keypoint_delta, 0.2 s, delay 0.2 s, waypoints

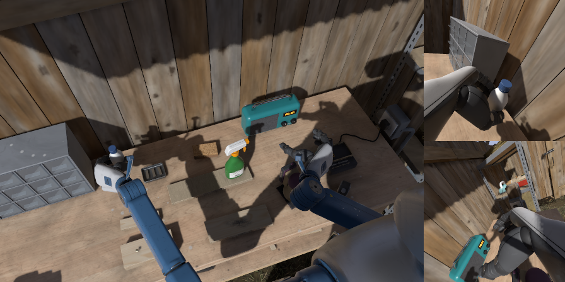R 278 1065 720, -33 44 84, 93 -1 37, 115, tips 21 -2 177, 30 134 179, 5 134 178, -18 135 173, -39 136 151. L -441 1189 733, 2 58 81, 100 0 -3, 46, tips 21 -32 176, 30 -99 178, 6 -100 178, -17 -94 173, -40 -97 155. Camera 2219, -4 83 56, 100 5 0

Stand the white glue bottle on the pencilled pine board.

R502500500502499498492499498t501501500i500500500m500500500r500500500l499500500 L532487468544498474579498506t502481496i500511497m500507498r500500500l500500500
